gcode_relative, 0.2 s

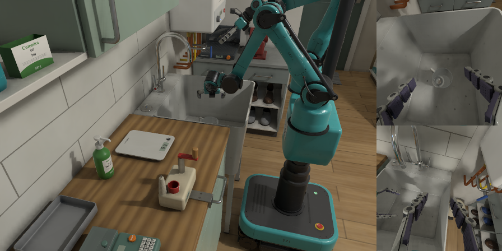R 505 -299 598, 69 1 -72, 1 -100 -1, 60. L 523 -80 332, 16 -65 -74, -97 -26 2, 116. Camera 235 1313 1089, 24 -79 -56, -96 -28 -2

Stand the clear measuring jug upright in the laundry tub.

T2 G91 G1 X-15.1 Y4.8 Z34.4 A-1.0 B-0.7 C1.8 S116.0
